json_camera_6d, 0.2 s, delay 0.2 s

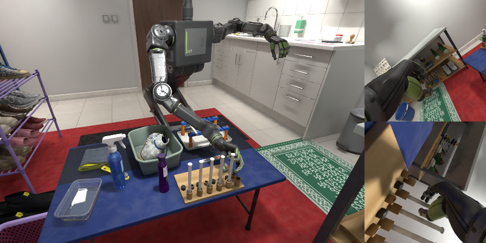R 195 198 757, -20 67 -71, 98 10 -18, 23, tips 15 28 125, 24 65 126, 6 66 126, -10 41 66, -22 39 59. L 585 -396 1136, 12 99 10, -24 -7 97, 30, tips 15 -24 124, 21 -69 126, 4 -70 125, -13 -71 121, -27 -72 110. Base. Camera 631, 0 -88 -47
{"right": {"position": [0.195, 0.198, 0.757], "rotation": [0.050, 0.736, 0.675, 0.978, 0.102, -0.184], "gripper": 0.023, "thumb": [0.015, 0.028, 0.125], "index": [0.024, 0.065, 0.126], "middle": [0.006, 0.066, 0.126], "ring": [-0.010, 0.041, 0.066], "little": [-0.022, 0.039, 0.059]}, "left": {"position": [0.585, -0.396, 1.136], "rotation": [-0.963, 0.138, -0.231, -0.243, -0.072, 0.967], "gripper": 0.030, "thumb": [0.015, -0.024, 0.124], "index": [0.021, -0.069, 0.126], "middle": [0.004, -0.070, 0.125], "ring": [-0.013, -0.071, 0.121], "little": [-0.027, -0.072, 0.110]}, "base": [0.000, 0.000, 0.000]}

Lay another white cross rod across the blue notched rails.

{"right": {"position": [0.195, 0.198, 0.757], "rotation": [0.050, 0.736, 0.675, 0.978, 0.102, -0.183], "gripper": 0.000, "thumb": [0.015, 0.039, 0.125], "index": [0.024, 0.054, 0.126], "middle": [0.007, 0.055, 0.126], "ring": [-0.010, 0.041, 0.065], "little": [-0.021, 0.040, 0.059]}, "left": {"position": [0.585, -0.396, 1.136], "rotation": [-0.963, 0.138, -0.231, -0.243, -0.072, 0.967], "gripper": 0.031, "thumb": [0.015, -0.024, 0.124], "index": [0.021, -0.070, 0.126], "middle": [0.004, -0.070, 0.126], "ring": [-0.013, -0.071, 0.121], "little": [-0.027, -0.072, 0.110]}, "base": [0.000, 0.000, 0.000]}
